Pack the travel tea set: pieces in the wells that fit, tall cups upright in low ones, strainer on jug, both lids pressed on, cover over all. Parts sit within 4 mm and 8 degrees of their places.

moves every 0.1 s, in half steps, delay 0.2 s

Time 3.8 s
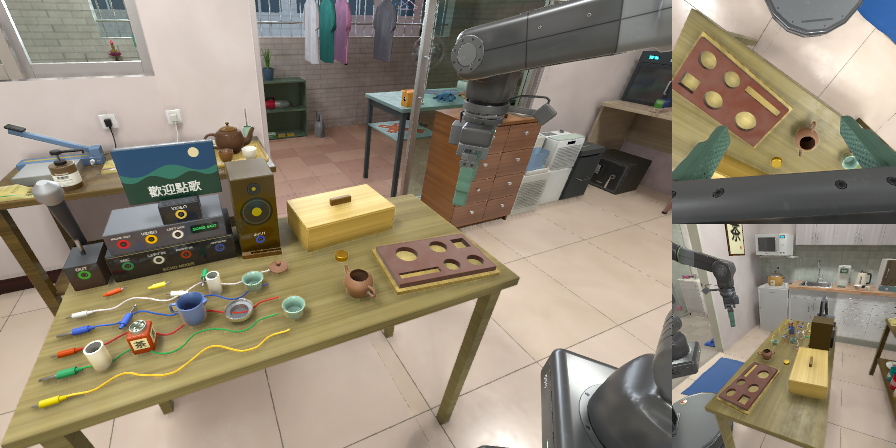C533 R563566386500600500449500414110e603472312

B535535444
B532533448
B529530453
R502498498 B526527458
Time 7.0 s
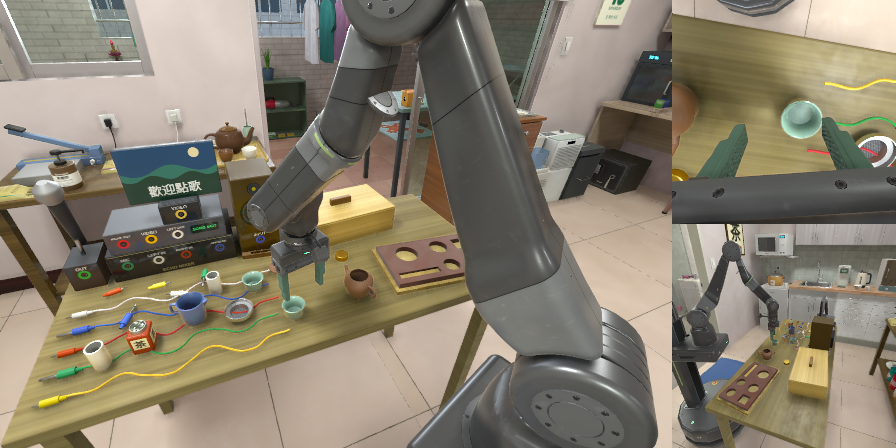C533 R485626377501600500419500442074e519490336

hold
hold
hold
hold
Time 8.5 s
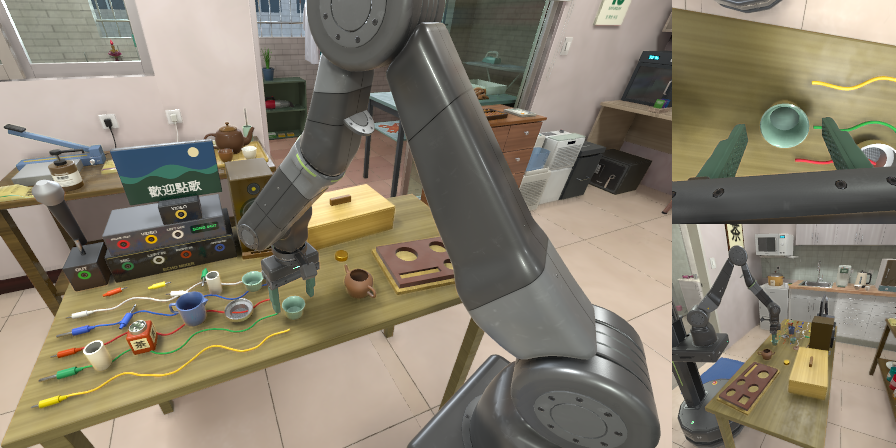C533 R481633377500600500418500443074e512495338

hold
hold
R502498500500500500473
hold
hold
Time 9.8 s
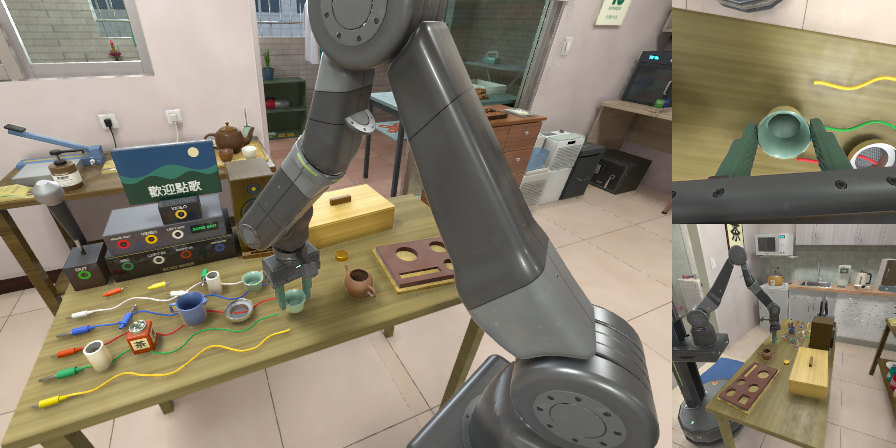C533 R482630377500600501418501443051e512495338

R615468538500506500500
R625488543500506500500
R629496543500504500500
R629502543500504498500
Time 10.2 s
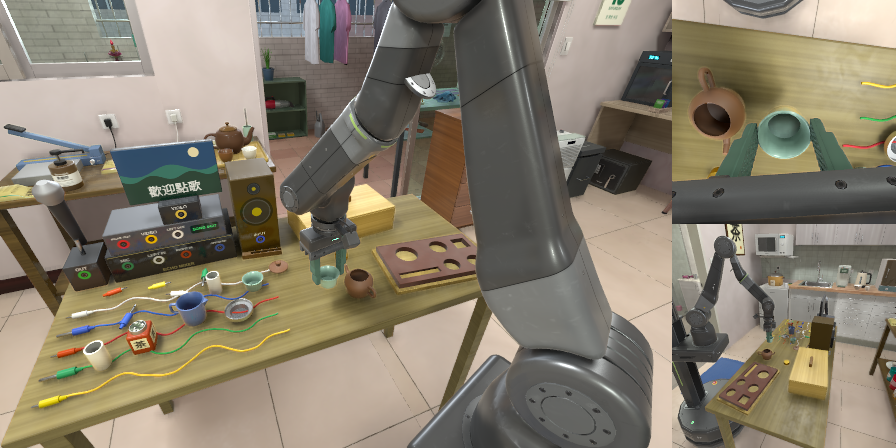C533 R503619385500600500416500446051e529486337

R629502543500506498500
R627502543502506498500
R627502543502506498500
R627502543
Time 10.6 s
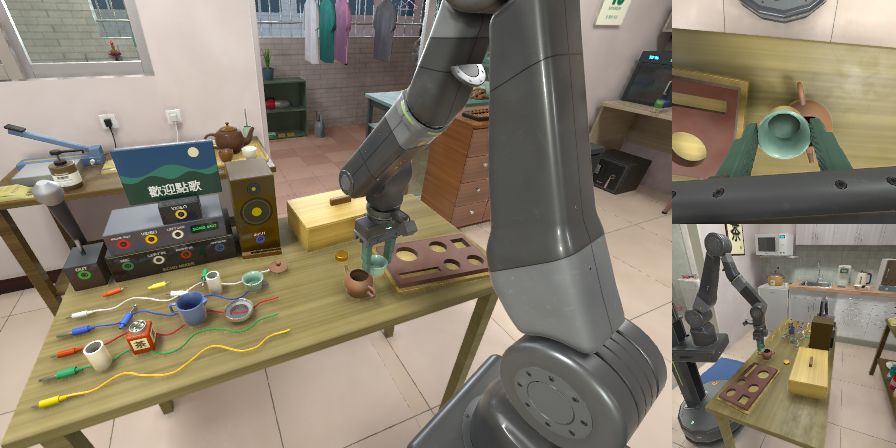C533 R531619395499600500414499449051e542484343

R627502543500504498500
R627502543500506498500
R627502543502506498500
R629502543502506500500
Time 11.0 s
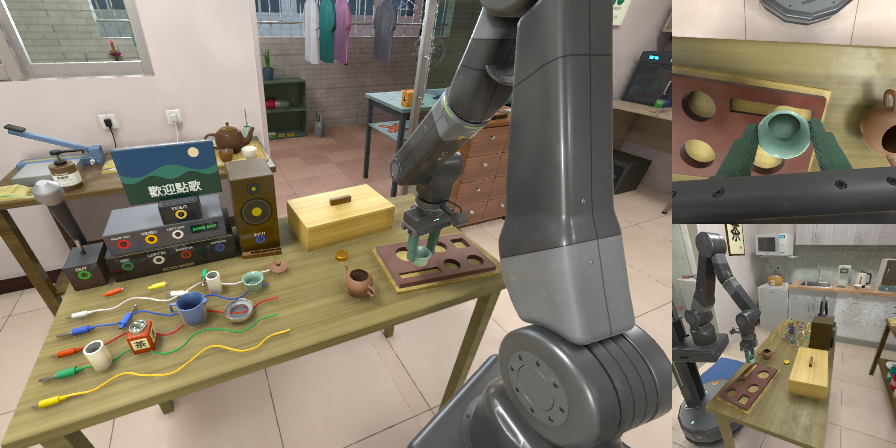C533 R559619404500600500412500452051e555484351

R627506543500506500500
R621514541500506498500
R607524536
R570532523500502498500
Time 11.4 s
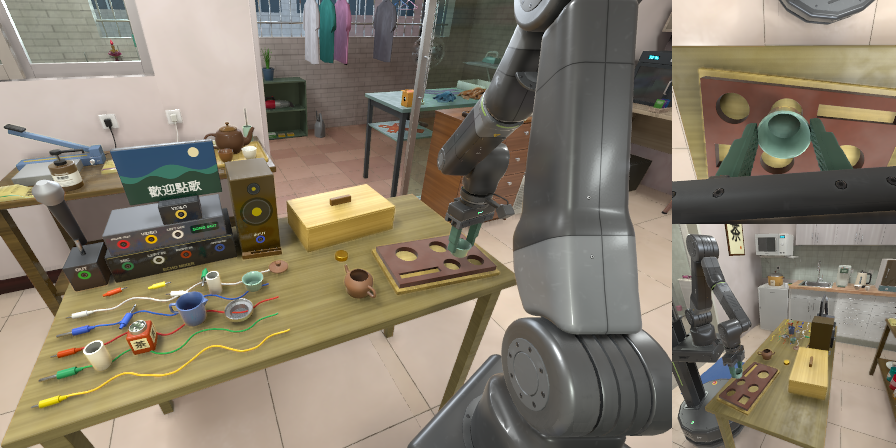C533 R590621415499600500410499457051e572489361

R531536512
R508522503
hold
R500500498
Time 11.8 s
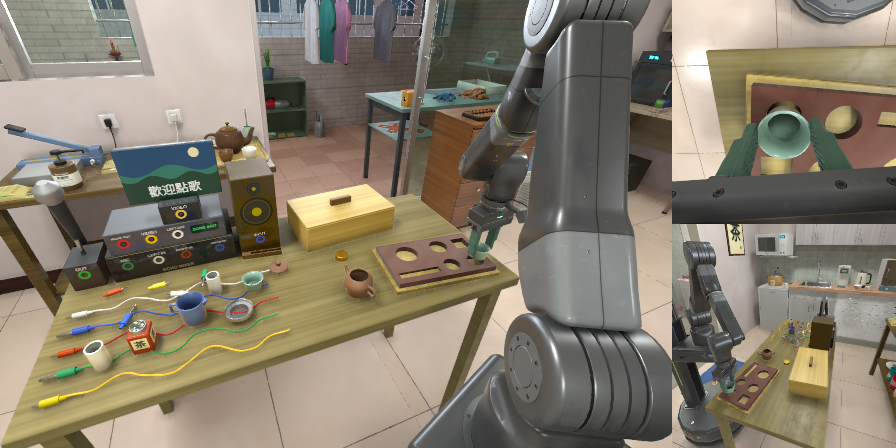C533 R600627418500600499409500458051e578494367

hold
hold
hold
R498498498
R496498496
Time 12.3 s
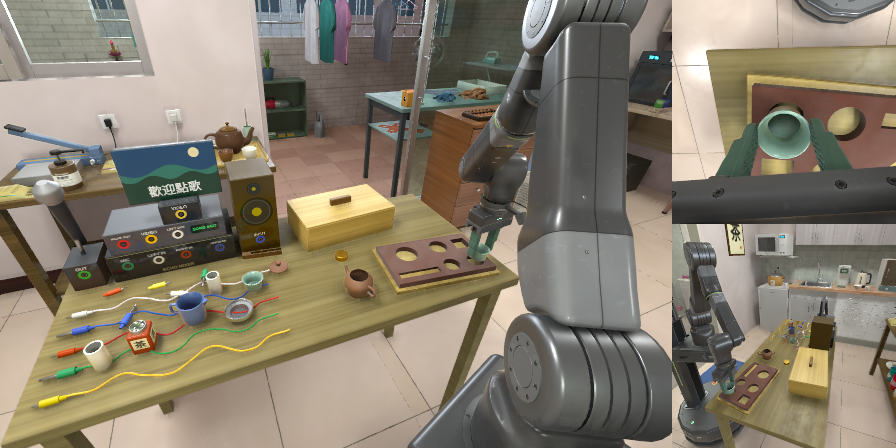C533 R600628419500600500409500458051e578495368

hold
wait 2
R500510500
R498522500502502500500
R498526498
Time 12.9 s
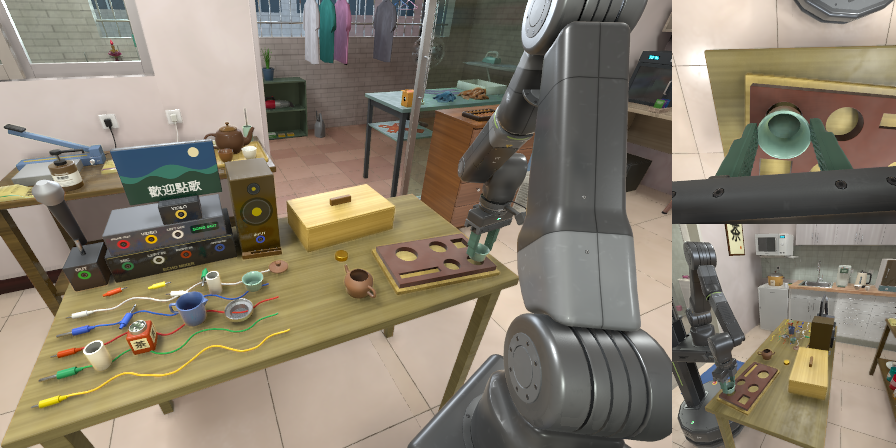C533 R600628418500600500409500458051e578495368

R500522498
R500514498
R500506498500500500513
hold
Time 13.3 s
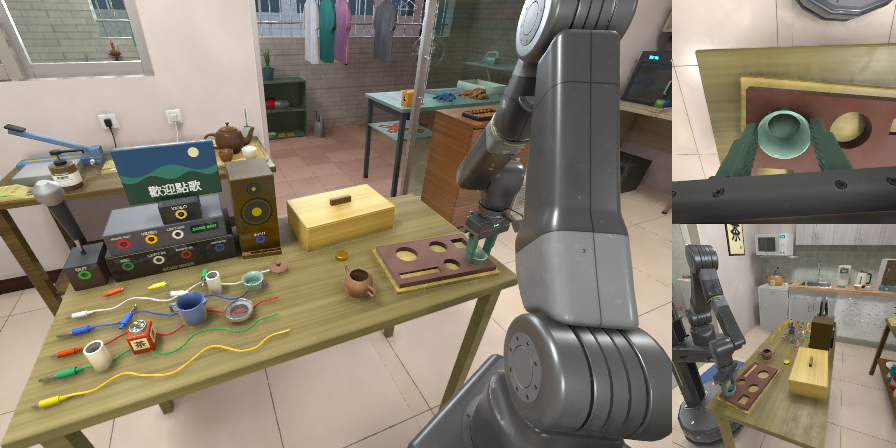C533 R600633419500600500409500458051e578497371

hold
hold
hold
hold
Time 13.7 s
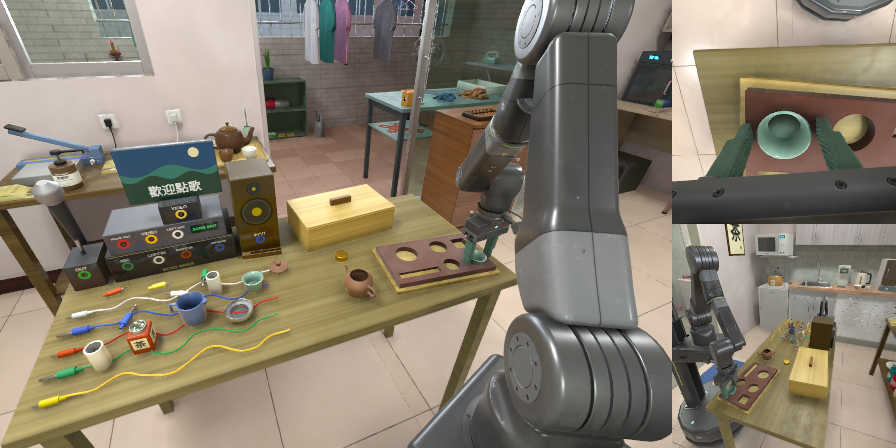C533 R600634419500600500409500458064e578498372

R496478498
R486458495
R451452482
R411458468
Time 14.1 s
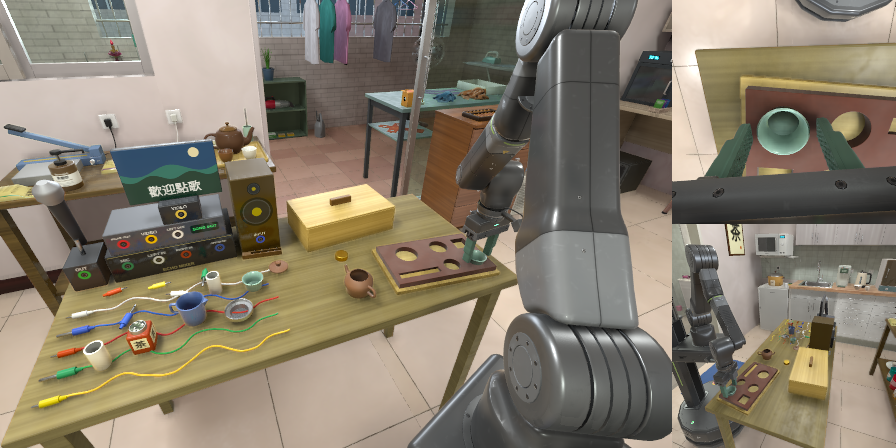C533 R598630418500600500409500458064e577495369

R387470462
R379482459500502500500
R375488457
R375490457
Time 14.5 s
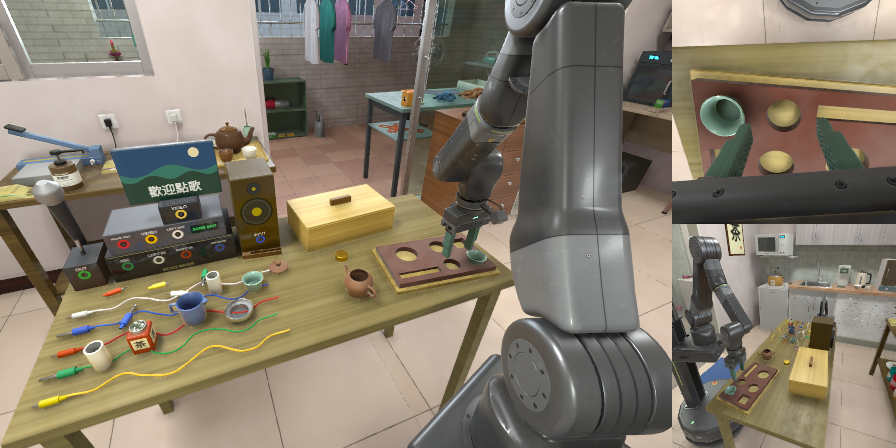C533 R579623412500600501409501459064e568489361

R375490457500502502500
R375490457
R375490457500502500500
R373490459
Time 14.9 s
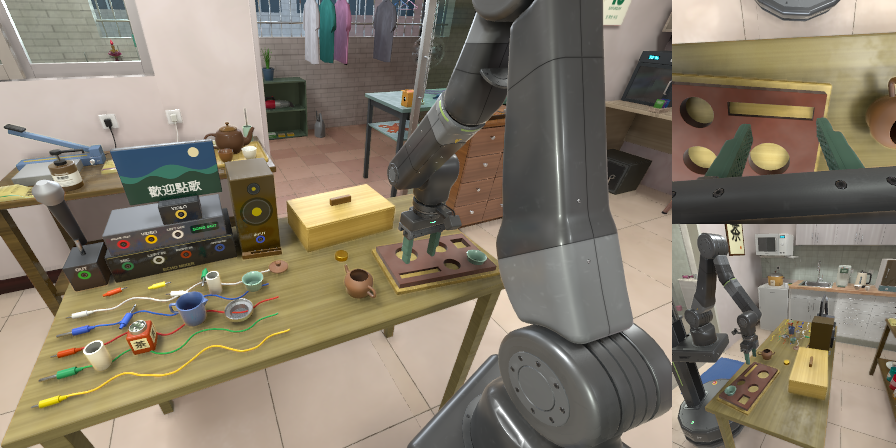C533 R548621401500600501408501460064e550485350

R373490459498502502500
R375492457
R375492457500502502500
R375490459
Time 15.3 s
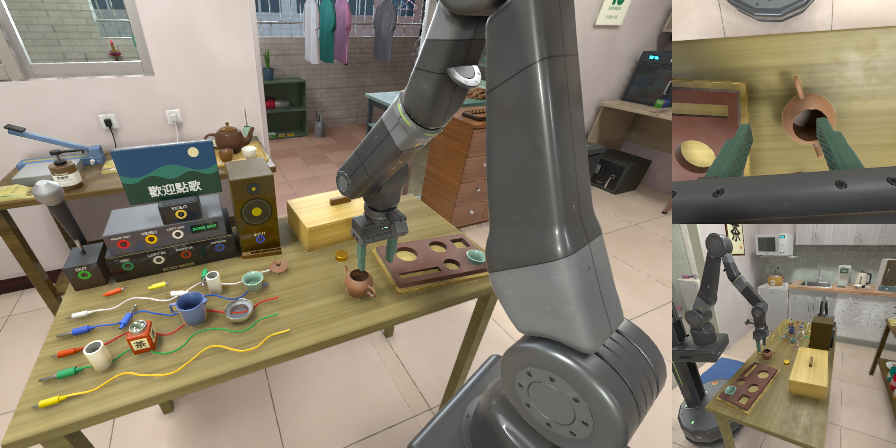C533 R524619393501600500408501461064e541484344

R373490459500502502500
R373490459
R375490459
R375490459498502502500
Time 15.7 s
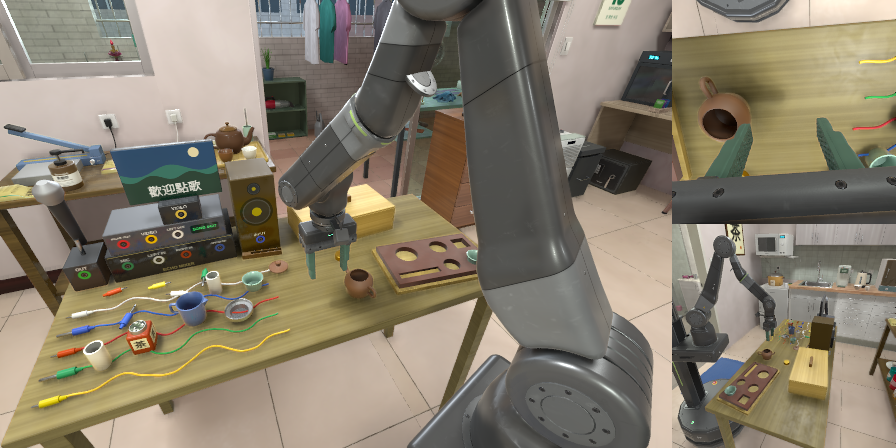C533 R496617384501600501407501463064e529485336

R375490459
R375490459500502500500
R375490459
R375490459500502502500
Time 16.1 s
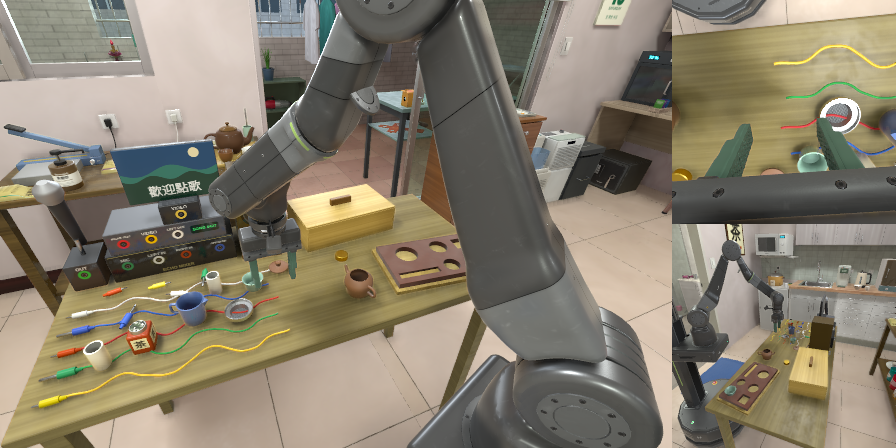C533 R469615375501600500407501464064e517489331

R377490459
R377490459
R377490459500502502500
R379492461
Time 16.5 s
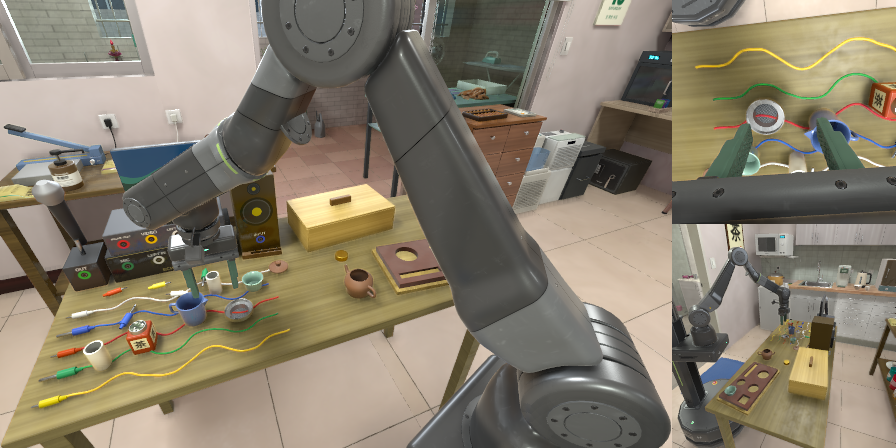C533 R441613365501600501406501465064e504497326

R385496462
R395500466
R428510475498502502500
R465520487
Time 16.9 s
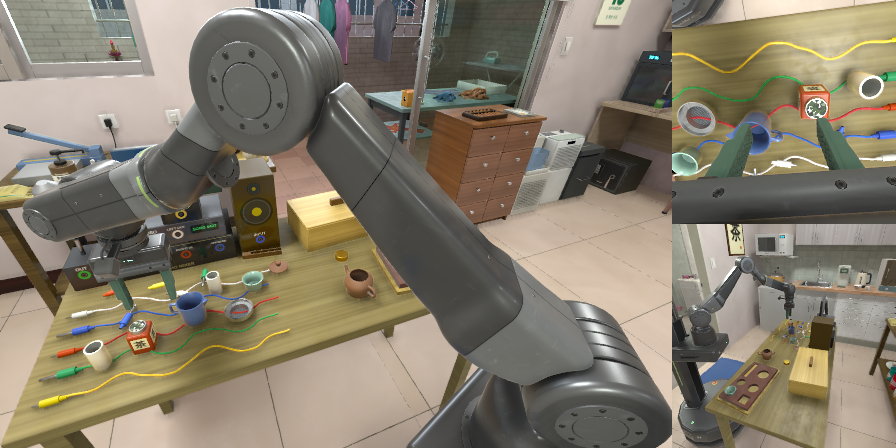C533 R414612357501600501406501466064e490509321

R490514497
hold
hold
hold
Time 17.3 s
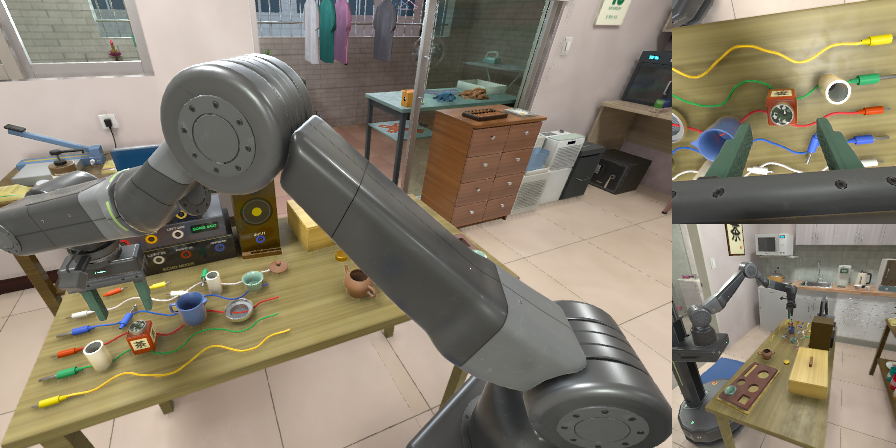C533 R406615354500600500406500467064e483517320

R502498500
hold
R504498500
R504496502
R504496502
hold
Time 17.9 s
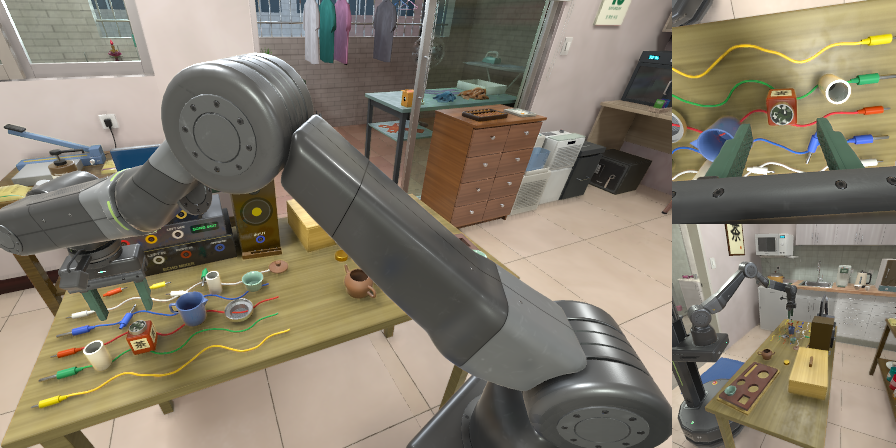C533 R407615354500600500406500467064e483517320

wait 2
R504512500
R504528502500502500500
R504546502500506500500
R504558502500506500500
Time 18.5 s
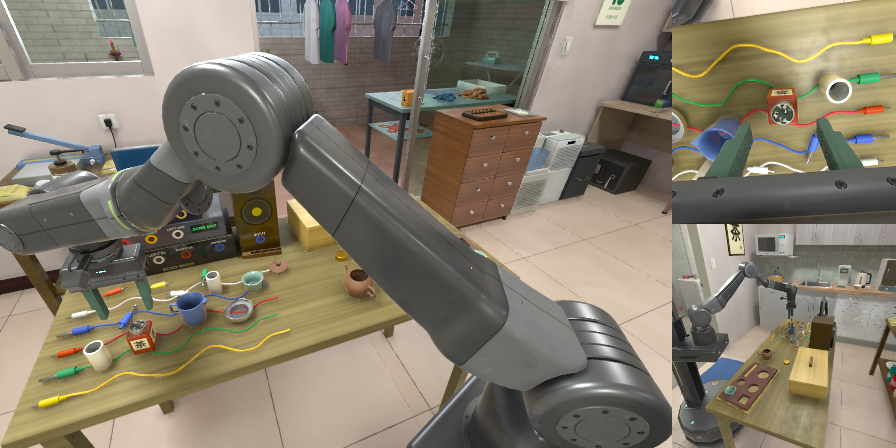C533 R407616354500600500406500467064e483517320

R504560502500504500500
R502554502
R502540500
R502528498
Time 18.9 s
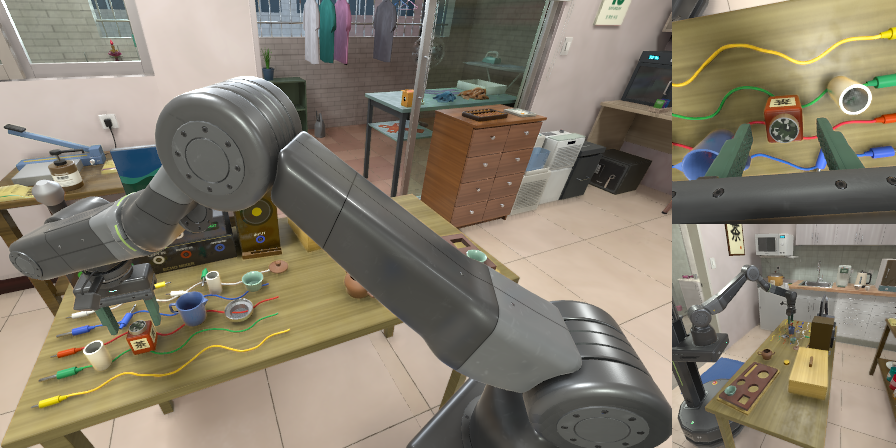C533 R407628355500600500405500470064e480523321

R502514498
hold
hold
R502496500500500500473
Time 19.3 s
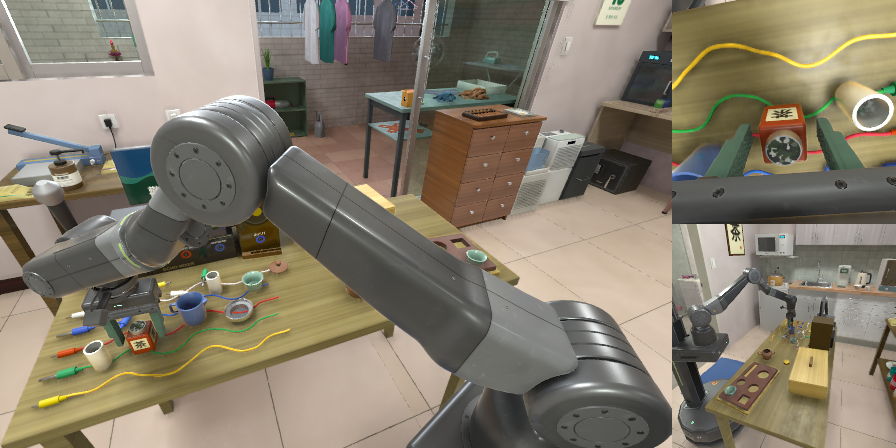C533 R407636355500600500405500470064e478526322

hold
hold
hold
hold
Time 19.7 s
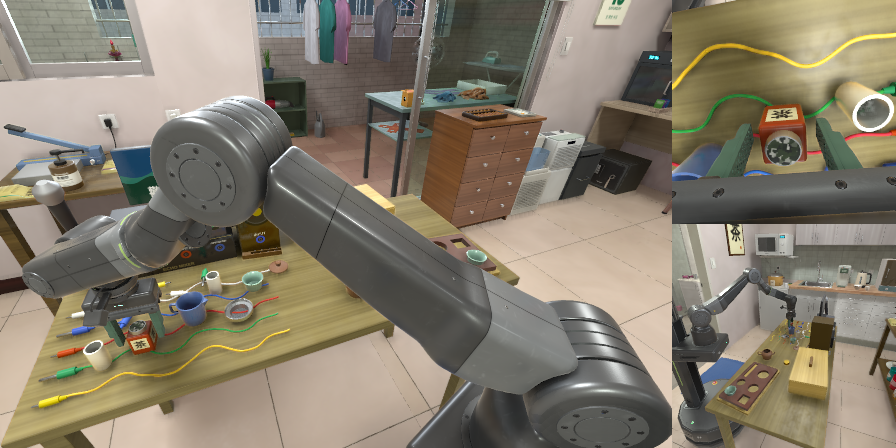C533 R407635355500600500405500470051e478526322

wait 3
R504478502
R508454503
R523424508
R545410517
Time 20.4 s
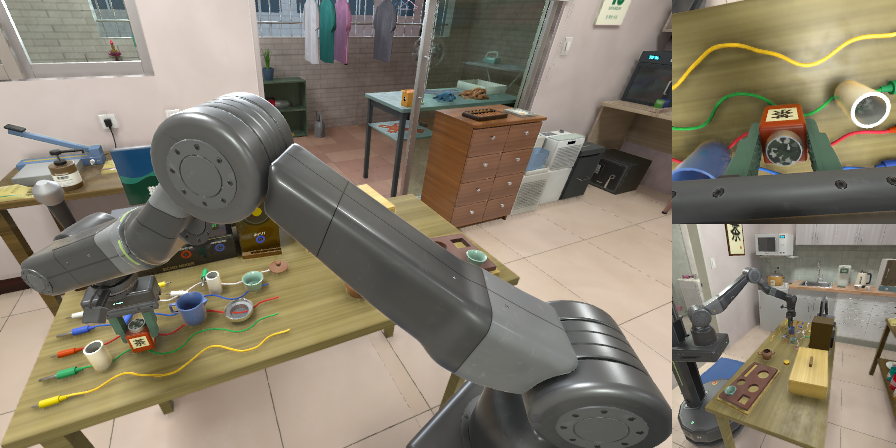C533 R407631355500600500405500470040e479524322

R579424532
R604452545
R616478552
R620492551
